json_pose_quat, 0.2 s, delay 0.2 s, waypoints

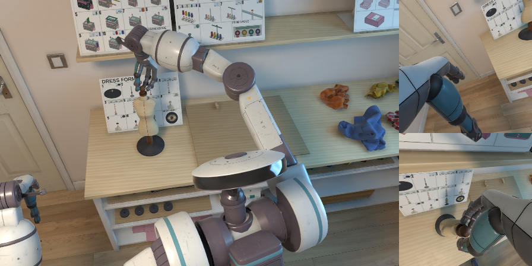R 875 83 1203, -24 38 -89, 46 -77 -45, 35, tips 22 30 153, 34 85 154, 9 86 154. L 503 597 1106, 0 0 -100, -100 0 0, 119, tips 22 14 152, 30 -130 154, 6 -130 154. Base. Camera -305 301 2150, 63 -27 -73, -38 -92 1
{"right": {"position": [0.875, 0.083, 1.203], "rotation": [0.222, -0.937, -0.261, 0.067], "gripper": 0.035, "thumb": [0.022, 0.030, 0.153], "index": [0.034, 0.085, 0.154], "middle": [0.009, 0.086, 0.154]}, "left": {"position": [0.503, 0.597, 1.106], "rotation": [0.000, 0.707, -0.708, 0.002], "gripper": 0.119, "thumb": [0.022, 0.014, 0.152], "index": [0.030, -0.130, 0.154], "middle": [0.006, -0.130, 0.154]}, "base": [0.000, 0.000, 0.000]}

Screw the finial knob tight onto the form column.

{"right": {"position": [0.875, 0.085, 1.203], "rotation": [0.204, -0.847, -0.477, 0.116], "thumb": [0.022, 0.031, 0.153], "index": [0.034, 0.086, 0.154]}, "left": {"rotation": [0.000, 0.707, -0.707, 0.000]}}
